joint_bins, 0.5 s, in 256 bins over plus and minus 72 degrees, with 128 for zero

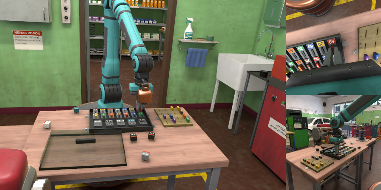R joints 14 -5 130 0 55 12, 519 -111 46, -1 1 -100, 44 90 0, 7. Camera 1367 -802 532, -72 60 -36, 62 78 7

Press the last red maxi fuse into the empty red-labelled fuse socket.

128 129 129 128 126 128 0
